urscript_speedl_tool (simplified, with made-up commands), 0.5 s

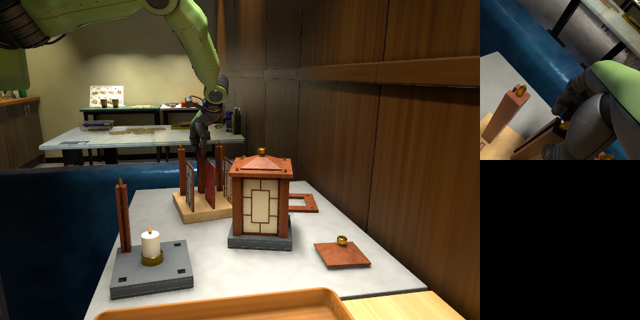R -126 230 1039, 0 100 0, -45 0 89, 37, tips 15 21 125, 24 73 125, 6 73 125, -10 40 66. Base. Camera 402, 0 25 97, 100 0 0

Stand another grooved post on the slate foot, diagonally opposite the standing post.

speedl(in_tool([0.002, 0.000, -0.001, 0.00, 0.00, 0.00]), a=5)
rq_move(180)
set_thumb([0.000, 0.011, 0.000])
set_index([0.000, -0.009, 0.000])
set_middle([0.000, -0.010, 0.000])
set_ring([0.000, 0.000, 0.000])
set_base([0.000, 0.000, 0.000])
